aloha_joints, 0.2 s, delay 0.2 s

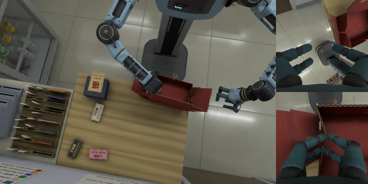R joints 74 28 -92 85 88 -85 -27, 448 -97 895, -22 3 -97, 12 99 0, 0, tips 18 3 125, 19 17 128, -19 7 123, -19 -7 123. L joints 48 65 -52 101 92 -74 95, 484 257 967, 10 -42 -90, -40 -85 35, 40, tips 18 28 113, 19 -28 113, -19 -28 112, -19 28 112. Torso joints 757. Base. Camera 714 -137 1919, -21 -4 -98, -16 99 0
[0.832, 1.136, -0.908, 1.756, 1.611, -1.294, 1.658, 0.36, 0.018, 0.028, 0.113, 0.019, -0.028, 0.113, -0.019, -0.028, 0.112, -0.019, 0.028, 0.112, 1.285, 0.497, -1.600, 1.477, 1.541, -1.481, -0.469, 0.00, 0.018, 0.003, 0.125, 0.019, 0.017, 0.128, -0.019, 0.007, 0.123, -0.019, -0.007, 0.123, 0.757, 0.000, 0.000, 0.000]

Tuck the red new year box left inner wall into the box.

[0.662, 1.102, -0.890, 1.603, 1.742, -1.081, 1.732, 0.35, 0.018, 0.028, 0.113, 0.019, -0.028, 0.113, -0.019, -0.028, 0.113, -0.019, 0.028, 0.113, 1.276, 0.485, -1.604, 1.451, 1.547, -1.481, -0.483, 0.00, 0.018, 0.021, 0.111, 0.019, 0.001, 0.122, -0.019, -0.005, 0.118, -0.019, 0.004, 0.118, 0.756, 0.000, 0.000, 0.000]
